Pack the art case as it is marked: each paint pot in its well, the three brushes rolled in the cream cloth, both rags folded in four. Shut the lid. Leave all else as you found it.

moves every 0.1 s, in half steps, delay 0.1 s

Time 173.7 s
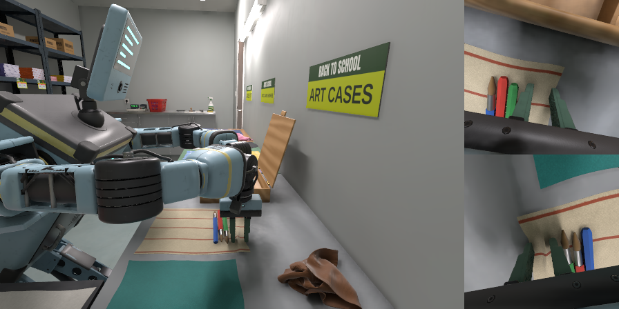C513 R505600402500600500400500493026e460536340 L506600441500600500600500507024e458541501

R503506500500500500494 L500506500501500501496
hold
R501508499 L501508501
hold
R500508500500500500494 L501506501499500501494
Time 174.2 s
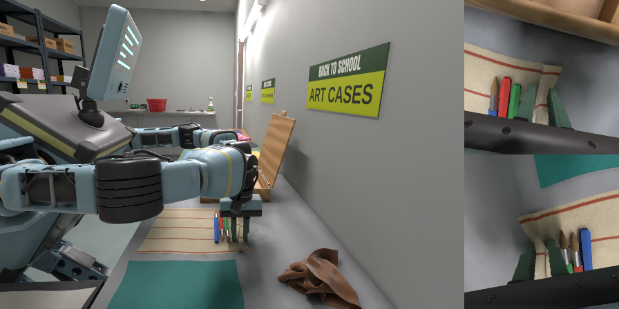C513 R506600402500600500400500493020e460536340 L505600441500600500600500507020e458541501

hold
L501508501
hold
R501506499500500500493 L500508500501500501493
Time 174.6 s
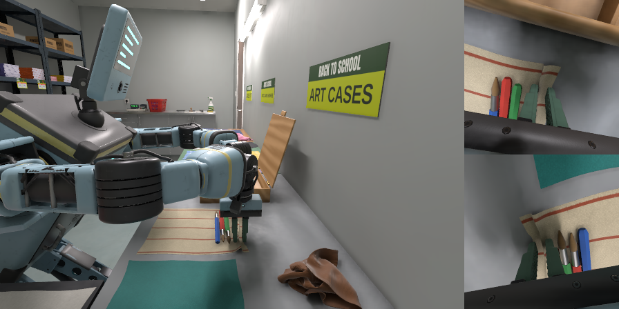C513 R506600402500600500400500493014e460536340 L506600441500600500600500507014e458542502

R501508499500500500493 L500508500501500501493
L501506501
L501506501500500500500
hold
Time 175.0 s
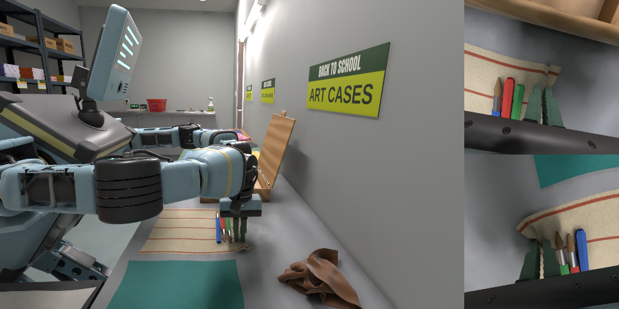C513 R505600402500600500400500493007e460536340 L505600441500600500600500507005e458542501

L501508501
hold
hold
hold
hold
L501506501
hold
L501508501
hold
hold
hold
hold
L501506501
hold
L501508501
hold
hold
hold
hold
hold
L501506501
hold
L501508501
hold
hold
hold
hold
hold
L501506501
hold
L501508501
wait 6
L501506501
hold
L503508500
hold
hold
hold
L501506501
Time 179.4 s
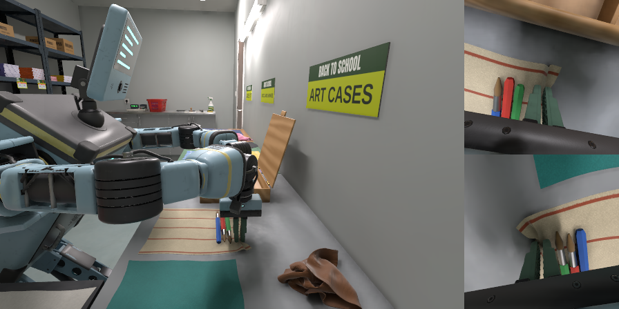C513 R505600402500600500400500493007e460536340 L505600441500600500600500507005e458542501

hold
L501508501
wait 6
R501504499 L501504501
R500500500499500499500 L500500500501500499500
R500494500500500497500 L500494500
R497486500500500494500 L499486501501500496495
R497482500500500494495 L497482500500500494500
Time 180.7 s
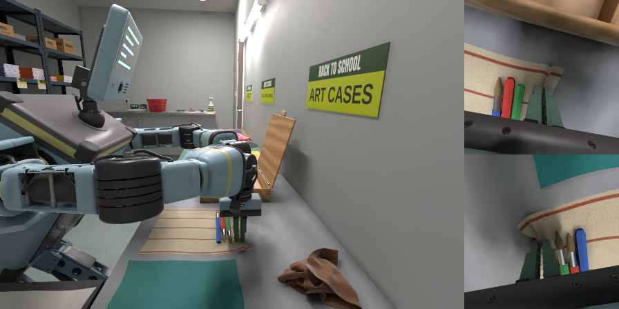C513 R505599402501600500400501493005e459536340 L505600441501600500600499507004e458541502

R497482500500500494500 L497482500500500494500
R497486500 L497486500
R499490501 L499492501
L500496500
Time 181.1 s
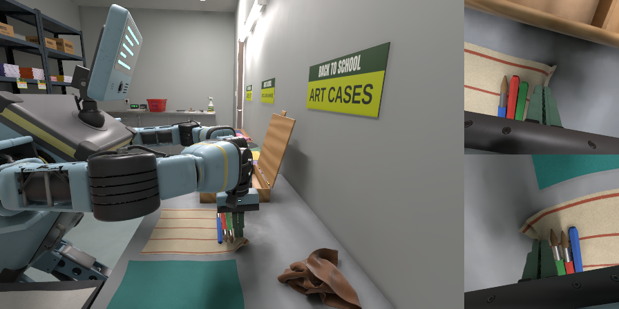C513 R505595402505600500400505493002e458534338 L505596441504600501600496507002e457539503

hold
hold
hold
R499498499500500497500 L497498500500500497500
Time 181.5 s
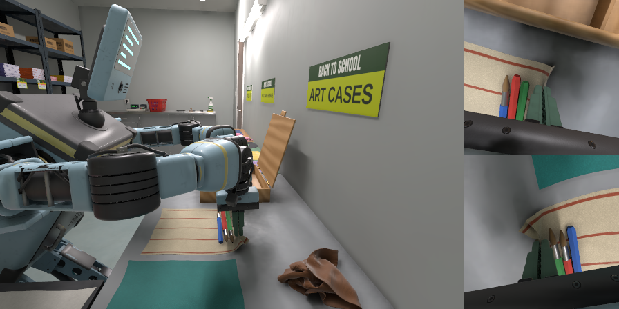C513 R505595402505600500400505493002e458533338 L505595441504600501600496507002e457539503

R497494500 L494494500
R494488500501500496500 L492490500500500494500
R493486499501500496500 L492486500500500494500
R491484497500500494500 L489484500500500494500
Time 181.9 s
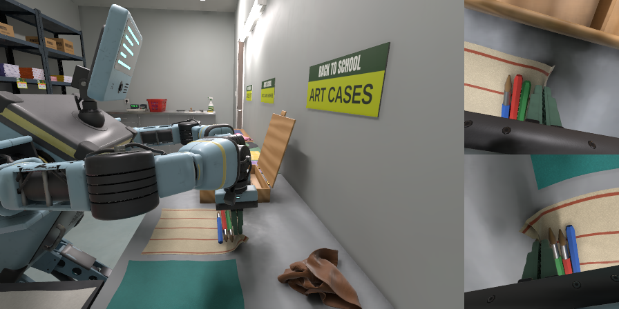C513 R504593402507600500400507493002e458533337 L504594441507600500600493507002e457538505

R490482499501500493500 L486484500501500493500
R489482500501500493500 L486482500501500493500
R489484500501500493500 L486482500501500493500
R489484500500500492500 L486484500500500492500
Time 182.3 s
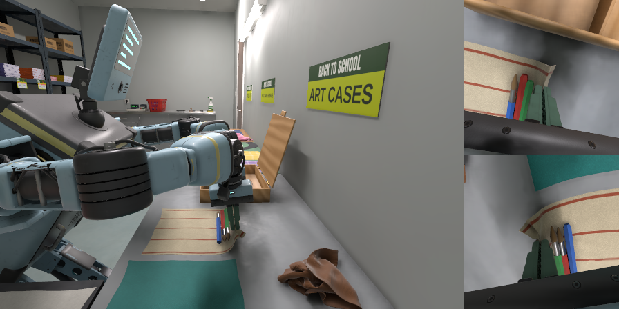C513 R502590401512599501401512493002e456531334 L501590441512599501599488506002e456535508

R486484500500500492500 L484486499500500492500
R484484499500500492500 L484486499500500492500
R484486499500500492500e489484486 L484486499500500492500
R484488499501500493500 L484486499500500492500e494482509
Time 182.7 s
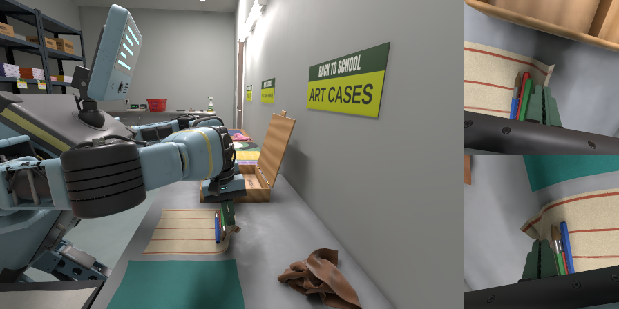C513 R499586401518598501402518493002e454529331 L497587441518598501598482506002e455533510

R484488499501500493500 L486488500501500493500
R489490500500500494500 L490490499503500494500
R494494500499500496500 L494496500501500496500
L497498500
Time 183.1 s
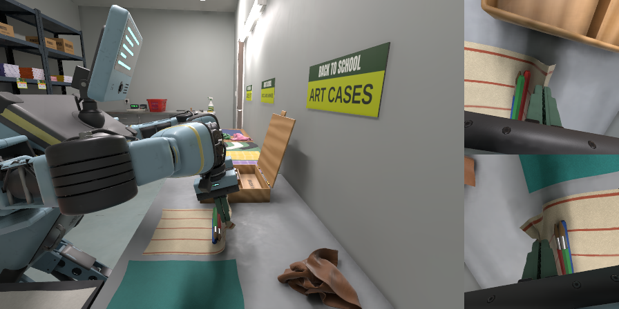C513 R496584401524597502403524494002e452526329 L494584441524597502597476506002e455530512

hold
hold
hold
hold
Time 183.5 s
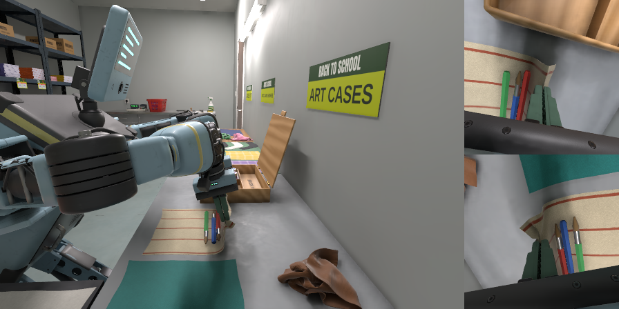C513 R496583401525597501403525494002e452526329 L494584441525597502597475506002e454529512

hold
hold
R496500499501500499500 L497500500499500499500
R492500500504500496500 L493502499499500496500
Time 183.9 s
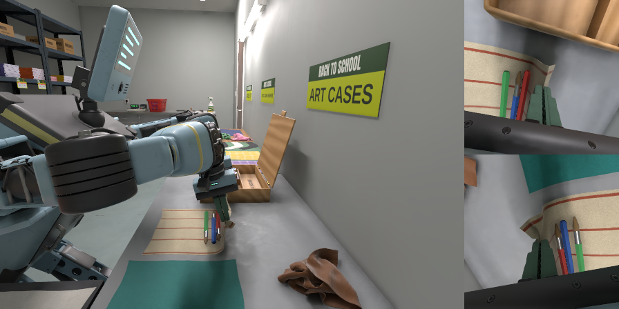C513 R496583401524597501403524494002e452526329 L494584441525597502597475506002e454529512

R487502499504500493500 L487504499499500493500
R484504499503498491500 L483504500497502492500
R480506500504498490500 L483504500496502490500
R479504499506498489500 L482504499497500489500
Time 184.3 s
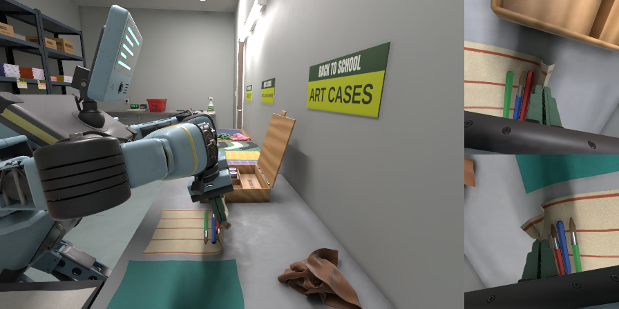C513 R493584401529596504405529494002e451526326 L491584440529596500595471506002e454529514

R479506499504498490500 L480506497497500489500
R480506497504500490500 L479506499497502489500
R482508499504500490500 L480510500498502490500
R482510499503498489500 L482510499498500490500
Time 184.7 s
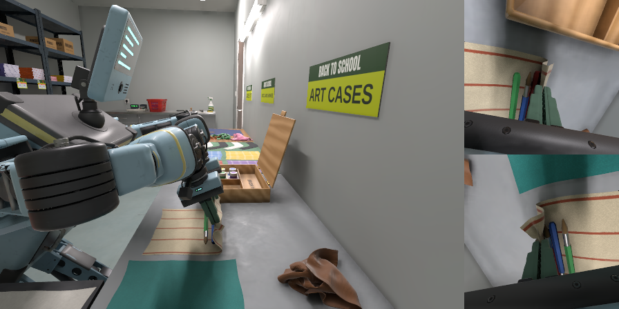C513 R488585400537593508407537494002e448528322 L487585440538593497593463506002e453530517

R482512499503498489500 L483512497498500487500
R482512499503498489500e493502490 L483512500498502487500e497496503
R482512499503500489500 L483512500498502487500
R482512499503500489500 L483510500498502487500
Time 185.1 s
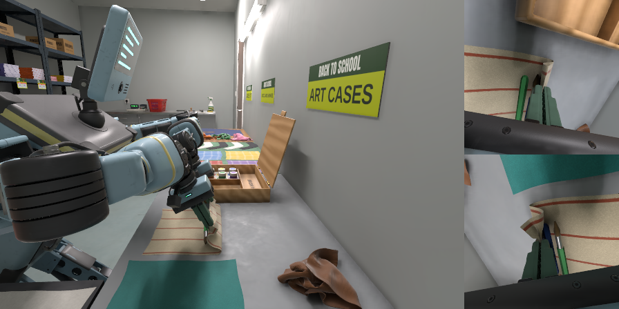C513 R484588400546588510412546494002e446529318 L483588440547588496588454506002e453529518

R483514500503498489500 L483512500500500489500
R483514500503498489500 L484512499500500489500
R483514500503500489500 L484514499500500489500
R484514499501500490500 L484516499500500489500
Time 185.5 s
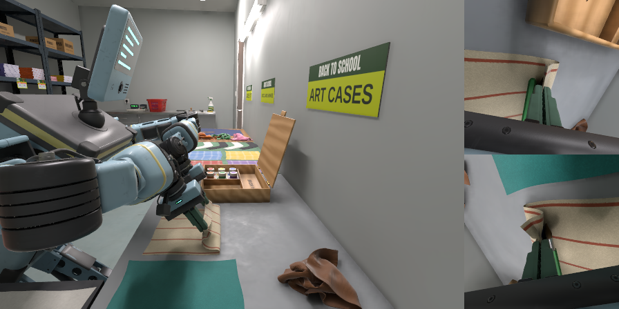C513 R481590400552584513415553494002e446531317 L479590440554584495584447506002e453530518

R484516499500500489500 L484516499501500490500
R484516499501500490500 L484516499500500492500
R487516499501500493500 L487516499500500494500
R490516499499500496500 L490516499500500494500
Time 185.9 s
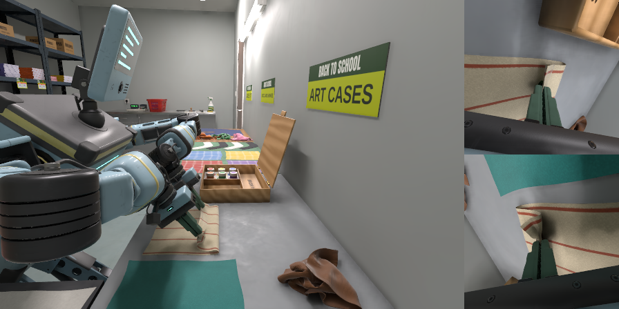C513 R477594400559580514420560495002e446534317 L476594439560580495580440506002e454532516

R494514500 L494514500
R497510500 L497510500
R497506500
Re501494504
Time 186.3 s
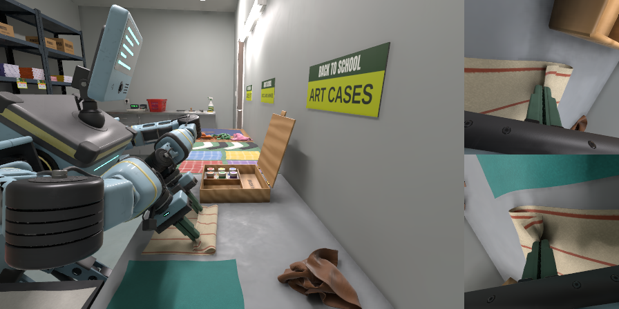C513 R476596400560579513421561495002e447536317 L474597439562578495579438506002e455534515

R500500500 L500500500
hold
R500500500501500499500
R500500500501500499520 L500500500500500500520
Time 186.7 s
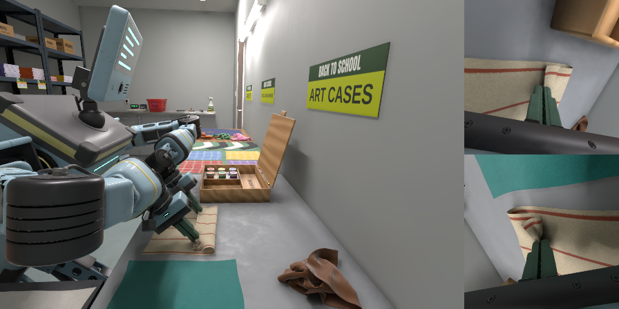C513 R475597400560579513421561495002e447536317 L474597439562579495579438506002e455534515

R500498500500500500500 L500498500
R500494500500500503500 L500496500500500503500
R499496499499500504500 L496498501
R500494500499500504500 L497496500501500504500
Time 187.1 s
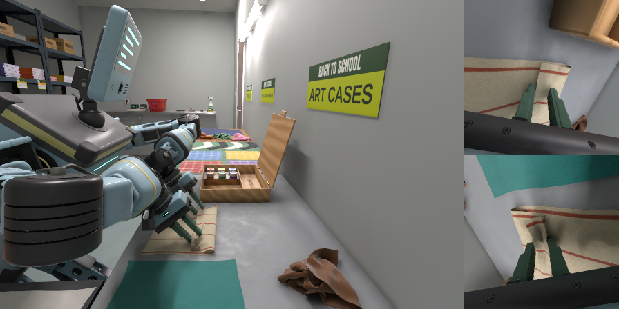C513 R475596400560579514421561495022e447535317 L474596439561579495579439506022e455534515

R500494500 L500494500501500504500
R500496500500500503500 L500496500e499490499
hold
hold
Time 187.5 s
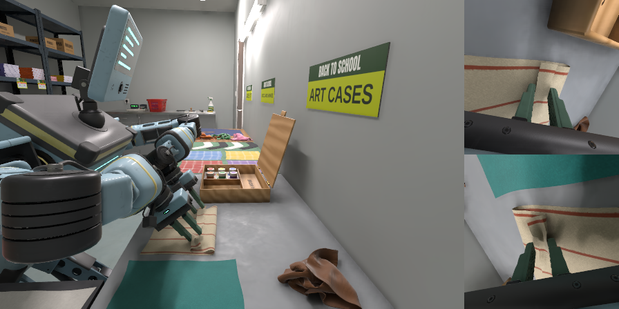C513 R475595400558580513420559495022e446534317 L474595439559580496581441505022e454533515

hold
hold
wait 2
R497494500500500503500 L497494500499500504500
R494488500500500508500 L494486500497502511500
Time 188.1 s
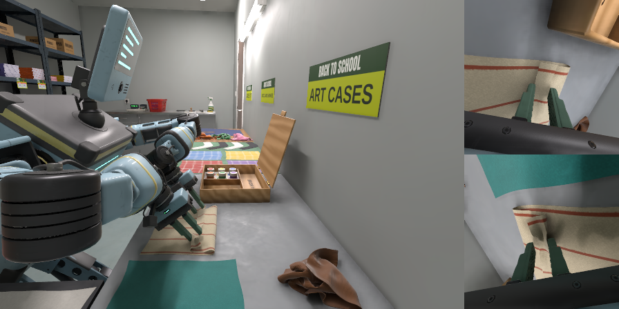C513 R475595400558580513419559495022e446534317 L474595439559580496581441505022e454532515

R494480500500500517500 L494480500496502518500
R496474501502500524540 L496476499496502524540
R501478507503498528540 L503478494496502527540
R510482510502498530540 L511482491495500528540
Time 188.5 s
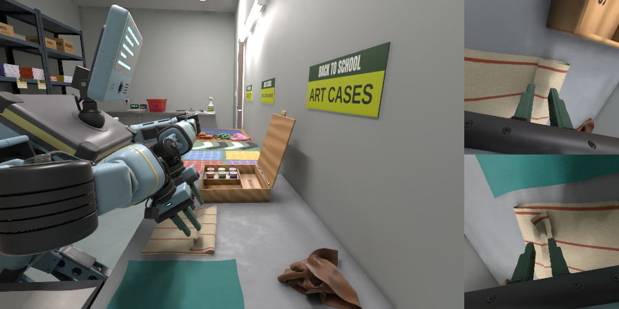C513 R474591400548587513413549495023e445531316 L473591439548587493588452506030e453531519

R517486511502498530538 L517488491493500530531
R520488511502500530500 L520490491493502530500
R520490511502500530500 L521488490493502530500
R521490512502498530500e516496521 L522488488493502530500e506504491
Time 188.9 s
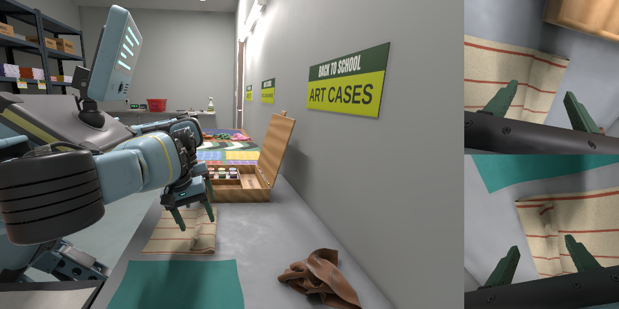C513 R477588402527595515404528494075e446529318 L476588437528595488596473507075e453532520

R520490511503498528500e516496524 L521490490495500528500
R517490511503500525500 L518490490495500526500
R514494508503500520500 L513492493495500520500
R509496506502500513500 L508496497497500511500
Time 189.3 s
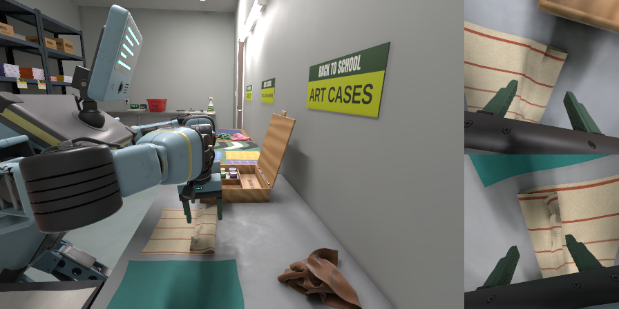C513 R481585405505598517400506494075e450529324 L481585435507598484600495507075e454534517

R503496503500500506500 L504498499500500506500
hold
hold
hold
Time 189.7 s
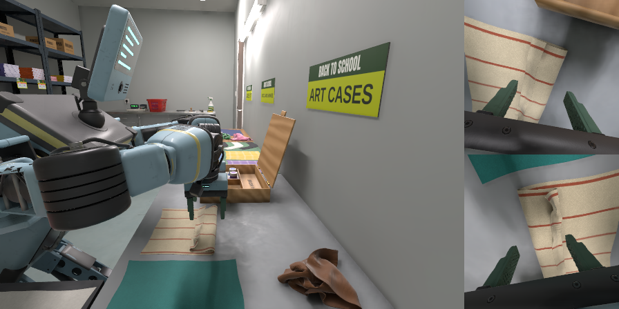C513 R482584406499598517400500494075e451529325 L482585434500598483600501507075e455535516

R501514501497500503485 L503514497501500501485
R501530504494500506500 L504528493504500504500
R503540506493498507500 L506538491507500507500
R503542506492498506500 L506542491507500507500
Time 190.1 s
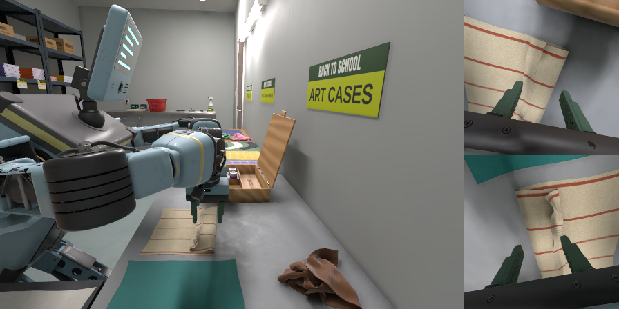C513 R483589406496599515400497494060e452530327 L483589433498599485600503507060e455537514

R500538503 L503538494
R499528501e504506507 L500528497
R500520500 L499518501
R500514500 L499512501
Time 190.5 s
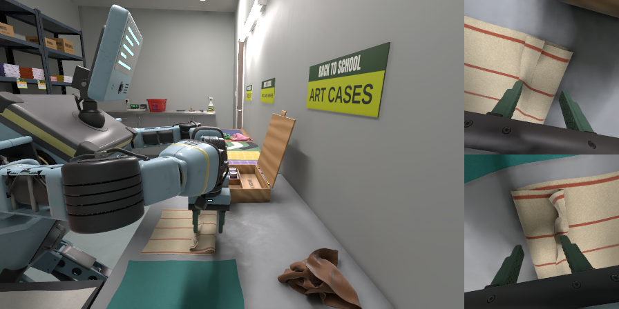C513 R483596407494599511400495493060e455533330 L483596432496599487600505507060e456541511

L500508500
hold
hold
hold
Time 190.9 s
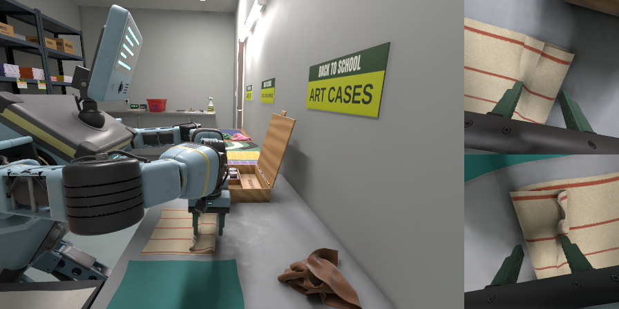C513 R483598407494599512400495493060e455534330 L483598433496599487600505507060e456542511

R500500500
R500502500 L500502500
R500504500
R500506500 L500504500
hold
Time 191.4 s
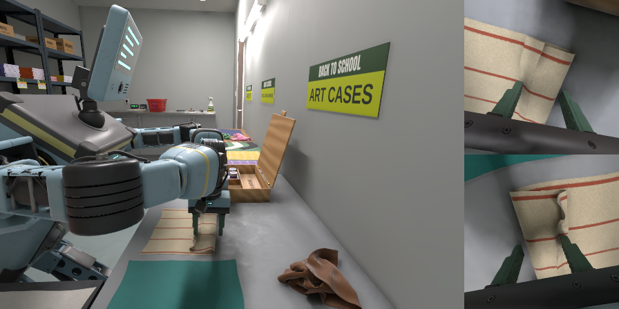C513 R483598407494599512400495493060e455534330 L483598433496599487600505507060e456542511

hold
hold
hold
hold
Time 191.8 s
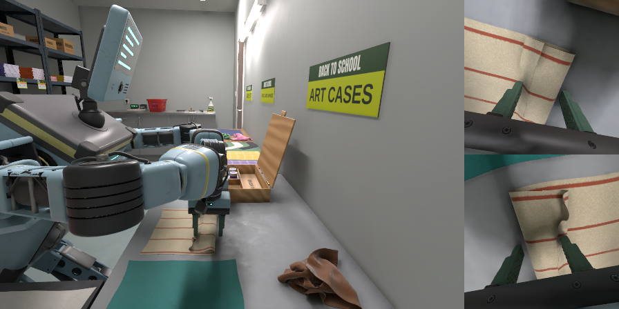C513 R483598407494599512400495493060e455534330 L483598433496599487600505507060e456542511

R500502500 L500502500
L500504500
R500504500 L500504500
hold
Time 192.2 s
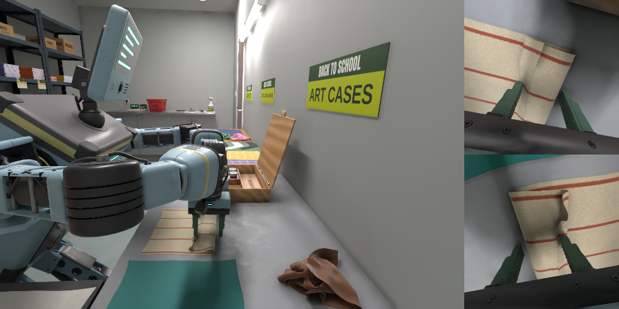C513 R483599407494599512400495493060e455535330 L483599433496599487600505507060e456542511

L500502500
hold
hold
hold
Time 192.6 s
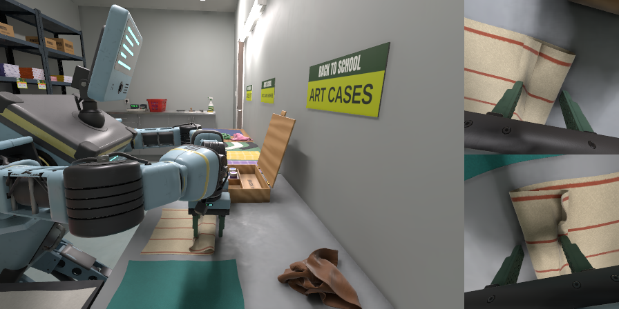C513 R483599407494599512400495493060e455535330 L483599433496599487600505507060e456543511

R500502500500500500496 L500500500500500500496
hold
R500500500500500500496 L500500500500500500496
R500500500500500500496
R501500501500500500496 L500500500500500500496
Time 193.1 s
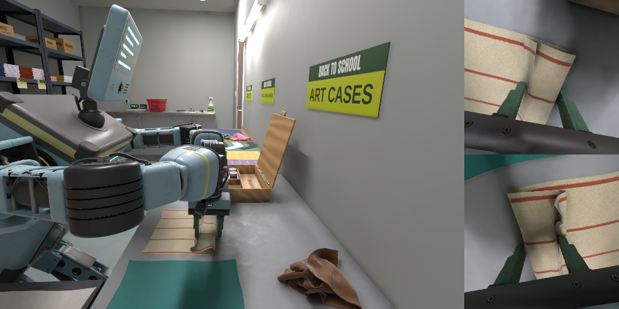C513 R483599407494599512400495493054e455535330 L483599433496599487600505507052e456543511

R501500501500500500496
R500500500500500500496 L500500500500500500496
R500500500500500500496
R500500500500500500496 L500500500500500500496
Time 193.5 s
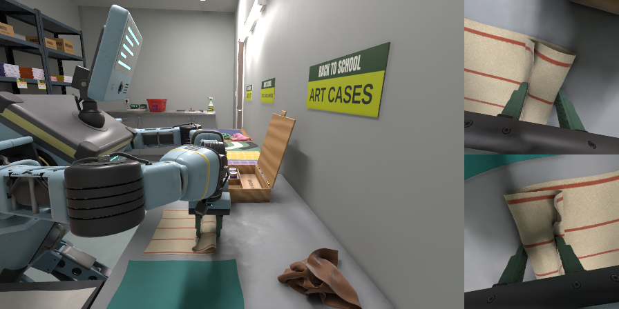C513 R483599407494599512400495493047e455535330 L483599433496599487600505507044e456543511

R500500500500500500496
R500502500500500500496 L500502500500500500496
R500502500500500500496
R500500500500500500496 L500500500500500500496
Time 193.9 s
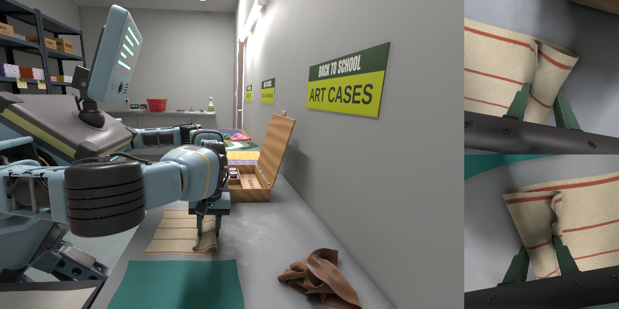C513 R483599407494599512400495493039e455535330 L483599433496599487600505507036e456543511

R500500500500500500496
R500500500500500500496 L500500500500500500496
R500500500500500500496
R500500500500500500496 L503500500500500500496
